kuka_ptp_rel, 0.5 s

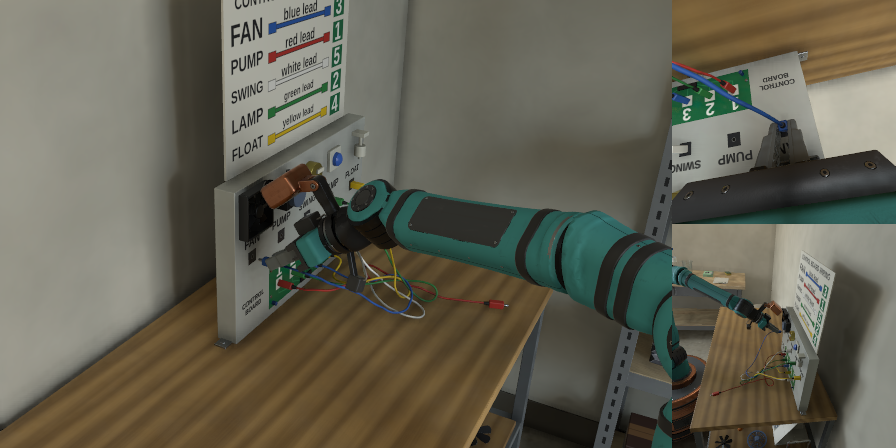R joints 12 -3 108 46 33 -58, 777 -66 158, 78 23 -58, -28 96 -1, 12. Base. Camera -67 721 778, 61 -67 -43, -72 -69 4

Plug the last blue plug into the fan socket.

PTP_REL {A1 -0.58, A2 1.16, A3 -0.49, A4 3.07, A5 -1.56, A6 -2.16}
GRIP(2.8)
